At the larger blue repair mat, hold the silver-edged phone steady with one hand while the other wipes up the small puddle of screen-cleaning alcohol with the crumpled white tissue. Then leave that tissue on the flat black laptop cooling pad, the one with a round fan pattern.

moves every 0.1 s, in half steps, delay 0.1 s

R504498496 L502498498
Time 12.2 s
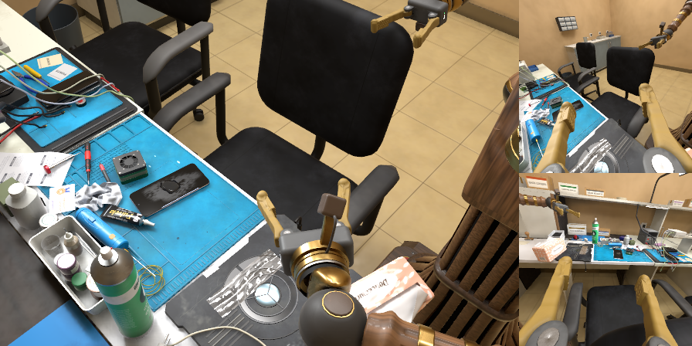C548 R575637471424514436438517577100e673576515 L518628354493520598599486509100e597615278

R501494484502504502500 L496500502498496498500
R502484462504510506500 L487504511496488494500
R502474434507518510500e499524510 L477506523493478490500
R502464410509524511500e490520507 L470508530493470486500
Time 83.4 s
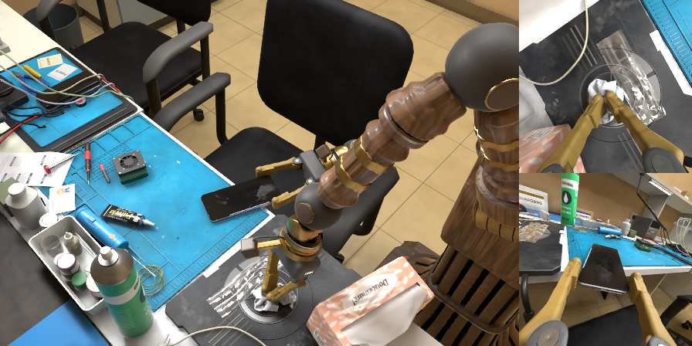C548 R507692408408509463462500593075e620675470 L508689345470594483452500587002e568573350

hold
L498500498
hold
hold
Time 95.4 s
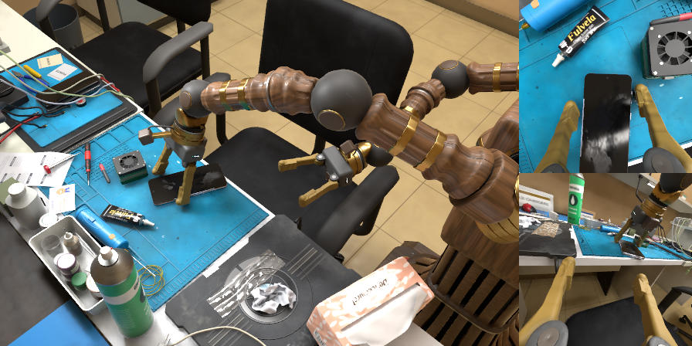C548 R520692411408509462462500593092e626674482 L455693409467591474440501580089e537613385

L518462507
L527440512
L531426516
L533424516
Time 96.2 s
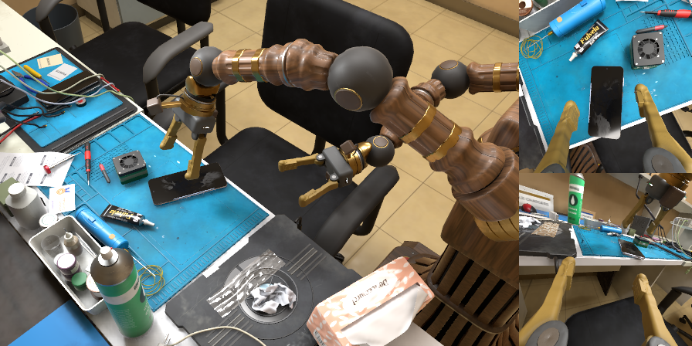C548 R520692411408509462462500593092e626674482 L462675414466591475440500580089e543602385

hold
hold
hold
hold
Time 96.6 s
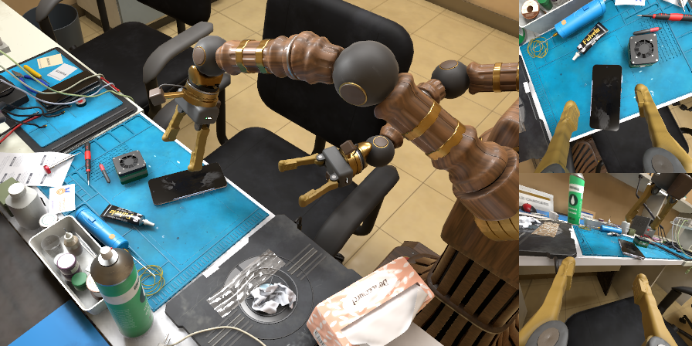C548 R520692411408509462462500593092e626674482 L463672414467591475440501580089e544600385

L508508498500506502500
L512518497500514502500
L518528497500522502500
L520534497502526500500
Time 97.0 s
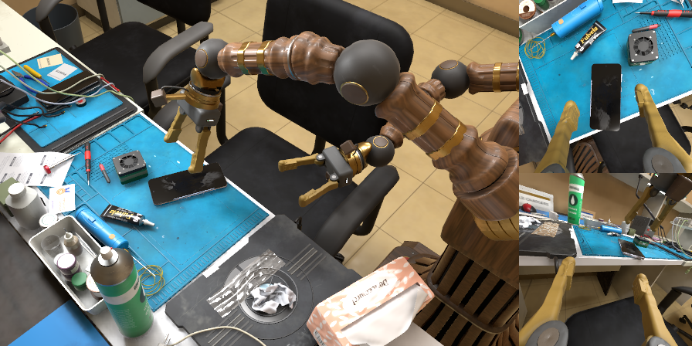C548 R520692411408509462462500593092e626674482 L464675414465590476445500584089e545599383

L522536497502528500500
L522534497502528500500
L520532497500524500500
L518526497500522502500
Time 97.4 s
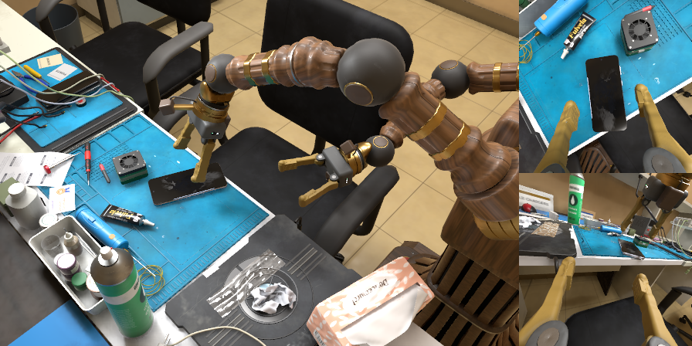C548 R520692411408509462462500593092e626674482 L467681414462591483458500591089e545597380

L514522497500518502500
L512516497500514500500
L510510497500510500500
hold
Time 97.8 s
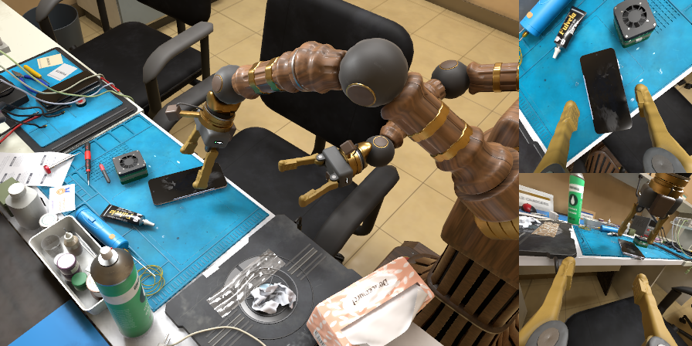C548 R520692411408509462462500593092e626674482 L468684414460591486466500594089e545596379

hold
hold
hold
L498514496
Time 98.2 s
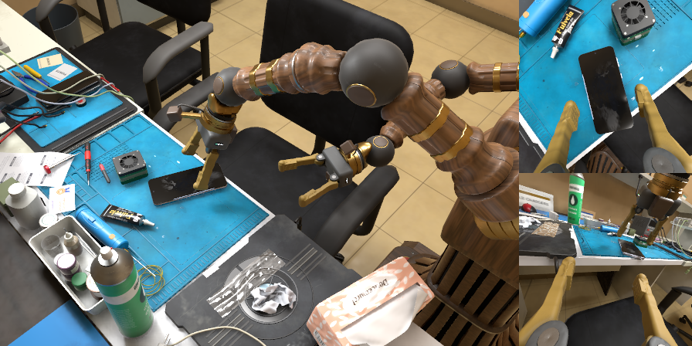C548 R520692411408509463462500593092e626674482 L468684414460591486467500594089e545596379

L492532493
L488544493
L487544491500502500500
L490536493
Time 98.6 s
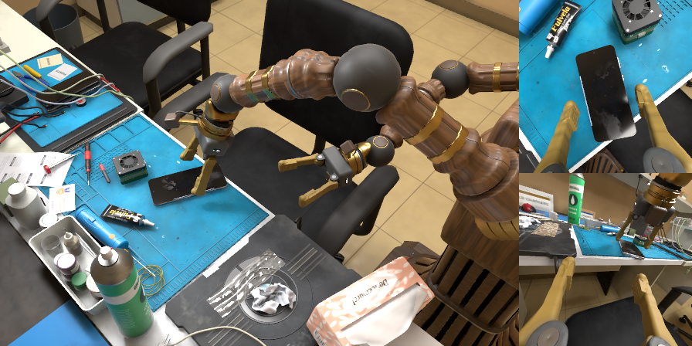C548 R520692411408509463462500593092e626674482 L466690414460591486467500594089e543600380

L492526495
L496516496
hold
hold
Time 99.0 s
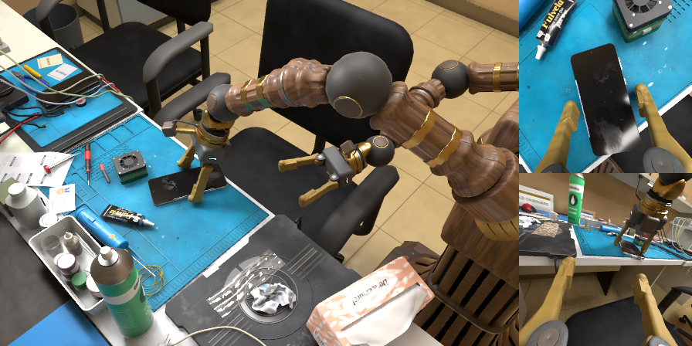C548 R520692411408509463462500593092e626674482 L465693413460591487468500595089e541602380

L502502498500500502497
L502502498500500502509
hold
hold
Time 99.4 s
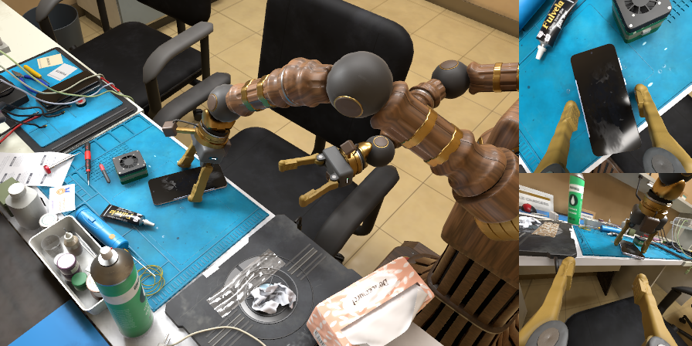C548 R520692411408509463462500593092e626674482 L465693413460590486468500595089e541602380

hold
hold
hold
hold
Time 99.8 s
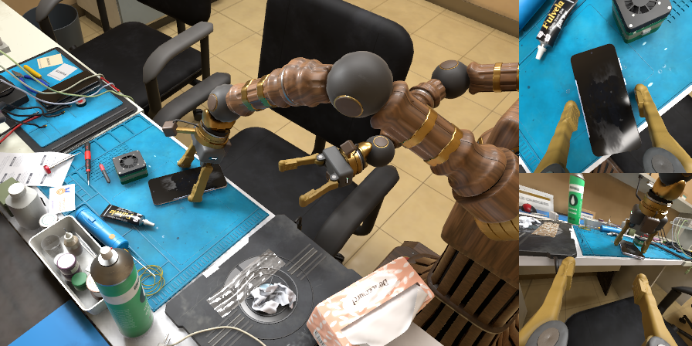C548 R520692411408509463462500593092e626674482 L465693413459590486468500595089e541602380

L504500496500500500492
L504498496500500500490
hold
L502500498
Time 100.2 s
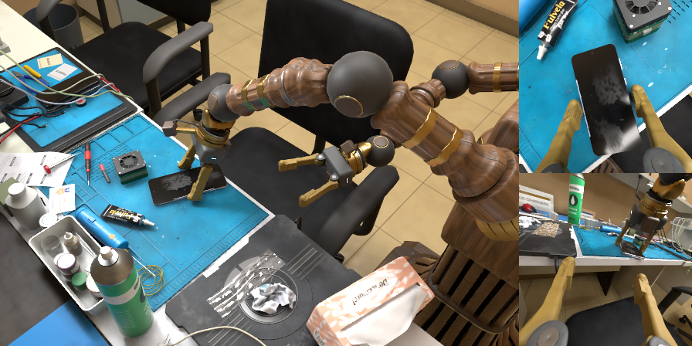C548 R520692411408509462462500593092e626674482 L465693413460590486468500595079e541602380

hold
L502498498500502500493
hold
hold
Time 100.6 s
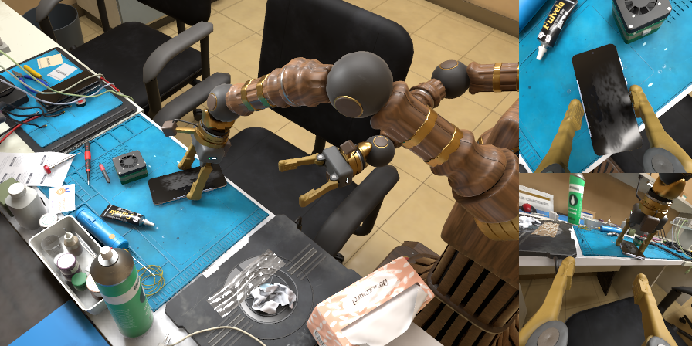C548 R520692411408509463462500593092e626674482 L465693413460591487468500595075e541602380

L504500498
hold
L504500498500500500496
L504500498500500500508
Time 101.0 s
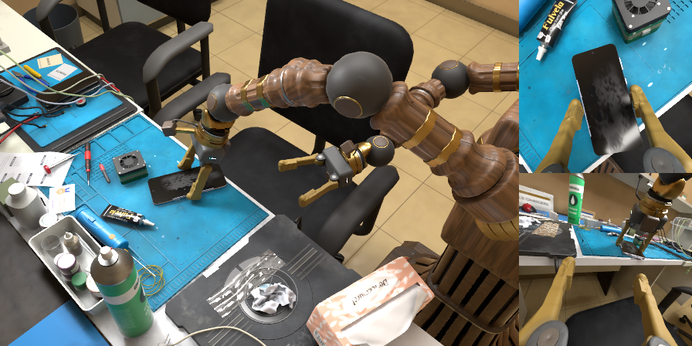C548 R520692411408509463462500593092e626674482 L465693413460591487468500595074e541602380

hold
hold
hold
hold
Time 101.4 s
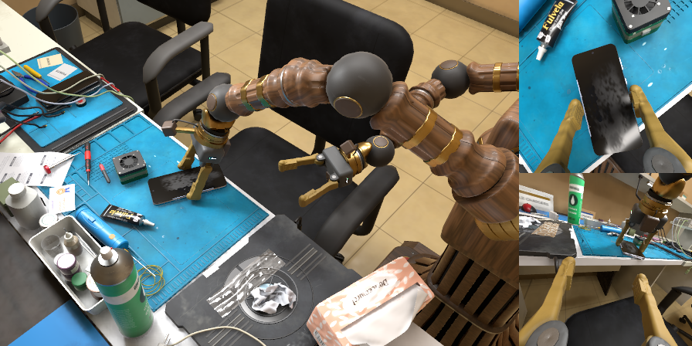C548 R520692411408509462462500593092e626674482 L465693413460591487468500595075e541602380

L496498494500492500500
L489498491500484500500
L479496485500476502500
L473496484500470502500
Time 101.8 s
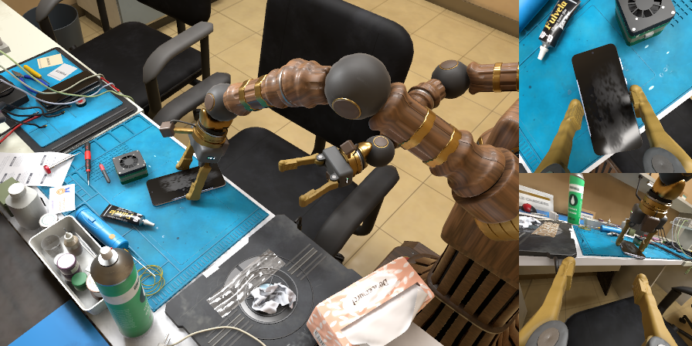C548 R520692411408509463462500593092e626674482 L463693412461591484462500593075e540604380

L471496482500468502500
L471498482500468500500
L477498485500472500500
L483498487500476502500
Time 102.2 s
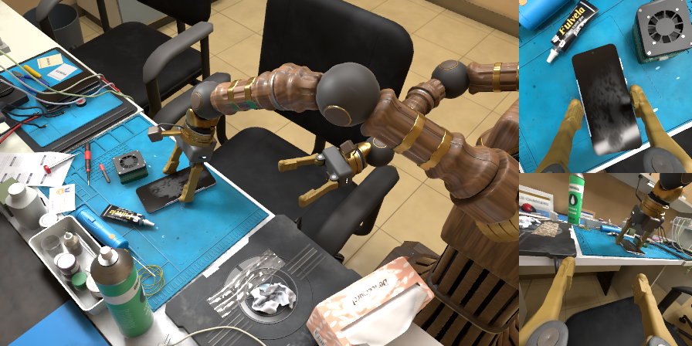C548 R520692411408509463462500593092e625674482 L458693410465591478447500585075e538610383

L491498491
hold
hold
hold
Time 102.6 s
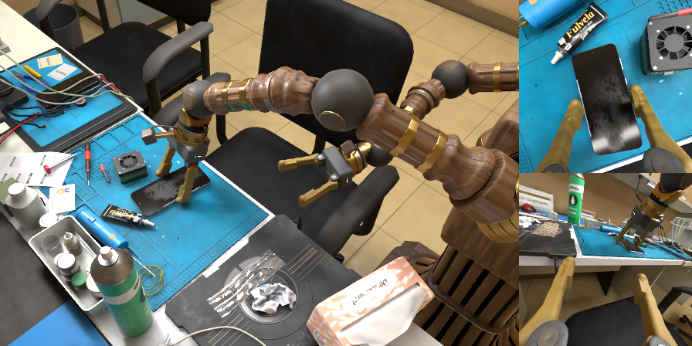C548 R520692411408509463462500593092e626674482 L456693409466591475441500581075e537612384

L504498496
L504498496500500500500
hold
hold
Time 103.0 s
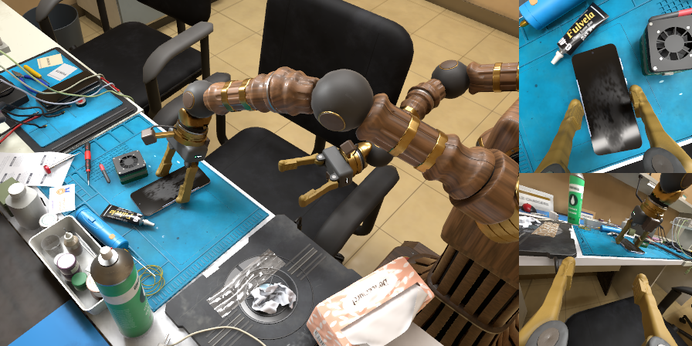C548 R520692411408509462462500593092e626674482 L456693409466591475441500581075e537612384

hold
hold
hold
hold
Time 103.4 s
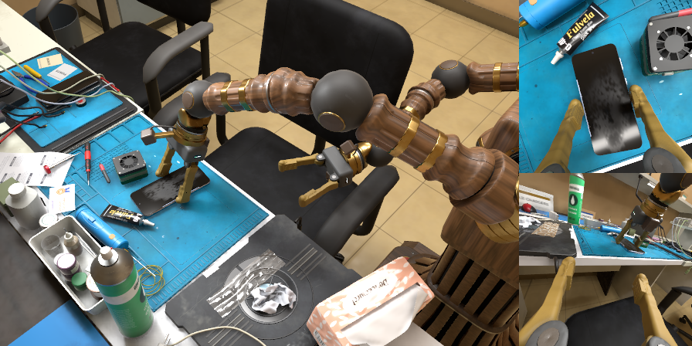C548 R520692411408509462462500593092e626674482 L456693409466591475441500581075e537612384

hold
L504498496500500502510
L504498496500500502506
hold
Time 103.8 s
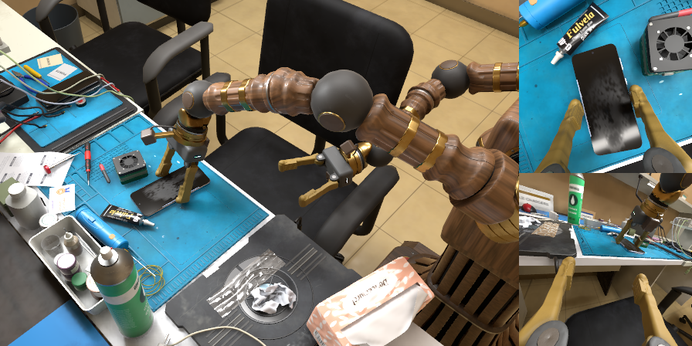C548 R520692411408509463462500593092e626674482 L456693409466591475441500581083e537612384

hold
L506498498500500500508
hold
hold
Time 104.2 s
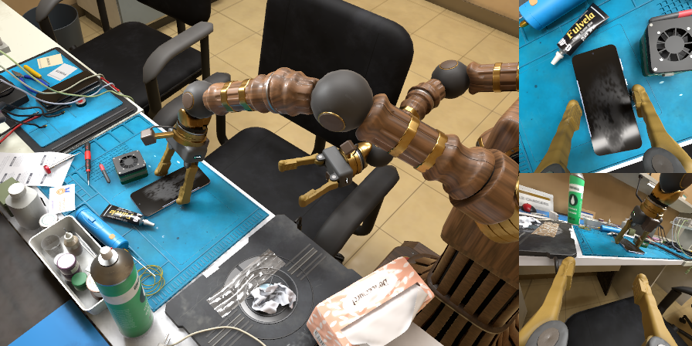C548 R520692411408509463462500593092e626674482 L456693409466591475441500581089e537612384

hold
L508488499
L514472503
L523450509
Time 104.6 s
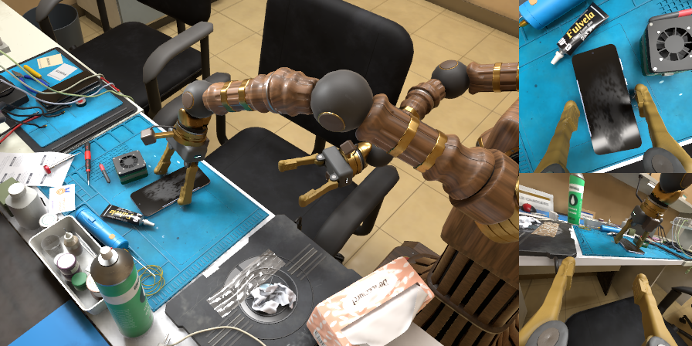C548 R520692411408509462462500593092e626674482 L456692410466591476441500581089e537612384

L531434514
L533426516
L533424518
L531430514
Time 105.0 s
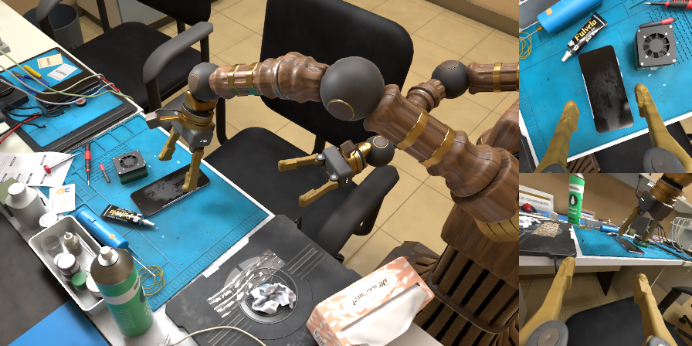C548 R520692411408509462462500593092e626674482 L461682412466591476441500581089e541604383

L527436512
L523452509
hold
L510486499
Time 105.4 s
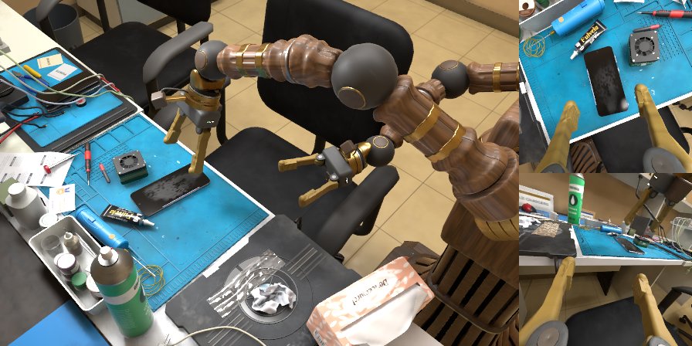C548 R520692411408509462462500593092e626674482 L464673415466591476441500581089e544600383

hold
hold
hold
hold
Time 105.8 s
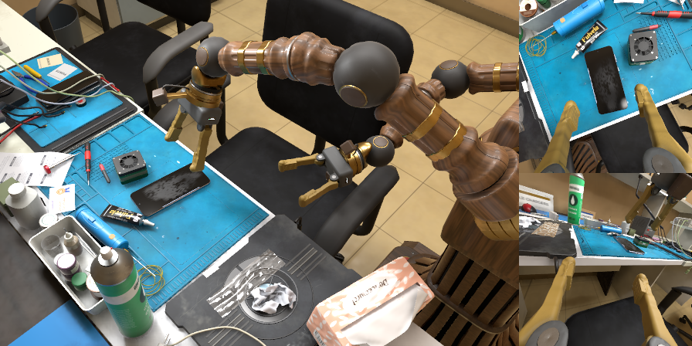C548 R520692411408509462462500593092e626674482 L464673415466591475441500581089e544599383

hold
hold
hold
hold
